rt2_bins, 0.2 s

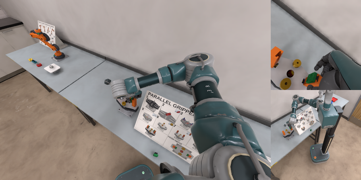R 488 -149 985, -1 1 -100, 55 -83 -1, 25, tips 15 19 124, 15 75 126, 6 43 74, -10 40 66, -21 39 59. Base. Camera 126 -31 1516, 60 -23 -76, -36 -93 0

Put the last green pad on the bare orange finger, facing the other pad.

0 120 129 144 128 128 123 190 128 128 128 128 128 128 128 128 128 128 128 128 128 128 128 128 128 128
